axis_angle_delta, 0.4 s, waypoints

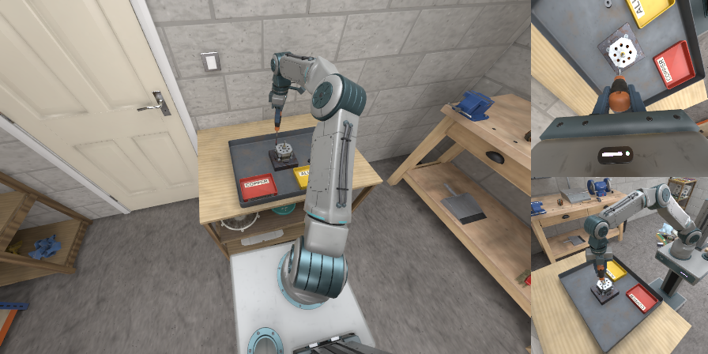R 690 -74 271, -1 1 -100, -90 44 1, 31. Base. Camera -3 135 756, 60 -13 -79, -21 -98 0

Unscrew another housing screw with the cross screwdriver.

position: -0.2 0.0 0.0; rotation: -0.01 0.01 -1.00 55.5; gripper: 0.0
base: 0.0 0.0 0.0
